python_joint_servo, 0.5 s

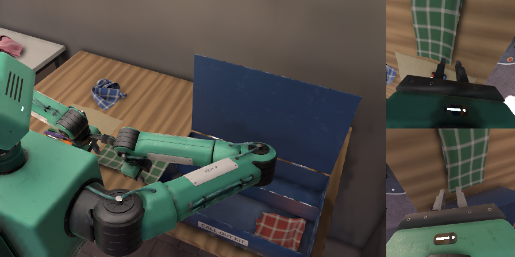R joints 79 34 -96 136 -119 92 14, 398 -91 66, 26 0 -97, 97 -1 26, 26. L joints 75 37 -92 137 59 -94 9, 400 108 62, 26 0 -97, -97 0 -26, 26. Torso joints 590. Base. Camera -257 -571 1041, 66 30 -69, 42 -91 1
right.servo_j([1.387, 0.587, -1.669, 2.381, -2.079, 1.610, 0.242])
right.gripper.move(0.026)
left.servo_j([1.304, 0.648, -1.599, 2.398, 1.025, -1.645, 0.162])
left.gripper.move(0.026)
torso.move(0.590)
base.move(0.000, 0.000, 0.000)

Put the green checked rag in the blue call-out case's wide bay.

right.servo_j([1.422, 0.584, -1.576, 2.238, -1.832, 1.615, 0.335])
right.gripper.move(0.034)
left.servo_j([1.325, 0.647, -1.517, 2.373, 1.183, -1.659, 0.357])
left.gripper.move(0.034)
torso.move(0.589)
